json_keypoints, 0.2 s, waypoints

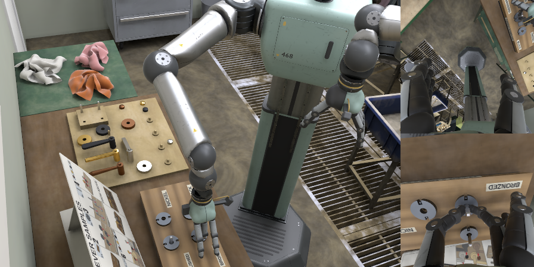R 583 -173 67, 7 5 -100, 79 61 8, 2, tips 0 -11 145, 23 86 142, 0 9 146, -23 77 145. L 394 117 428, 0 0 -100, 0 -100 0, 126, tips 0 76 145, 23 -74 147, 0 -74 147, -23 -74 147. Base. Camera 1307 -10 1160, -71 -18 -68, -31 95 6
{"right": {"points": [574.4, -178.3, 186.1, 573.8, -179.3, 65.6, 591.3, -165.9, 67.4], "thumb": [0.0, -10.7, 144.5], "index": [23.0, 85.8, 142.0], "middle": [0.0, 9.1, 146.4], "ring": [-23.0, 77.3, 145.0]}, "left": {"points": [394.1, 117.0, 547.9, 393.9, 44.0, 427.9, 393.9, 190.1, 427.9], "thumb": [0.0, 75.7, 144.9], "index": [23.0, -74.1, 146.5], "middle": [0.0, -74.1, 146.5], "ring": [-23.0, -74.1, 146.5]}, "base": [0.0, 0.0, 0.000]}

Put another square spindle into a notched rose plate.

{"right": {"points": [574.5, -178.1, 184.5, 574.7, -178.3, 64.1, 590.5, -166.2, 65.8], "thumb": [0.0, -7.7, 143.5], "index": [23.0, 86.5, 141.6], "middle": [0.0, 4.1, 144.4], "ring": [-23.0, 77.2, 145.1]}, "left": {"points": [394.2, 117.0, 547.8, 394.1, 44.1, 427.8, 394.0, 190.2, 427.9]}, "base": [-0.1, 0.0, 0.000]}
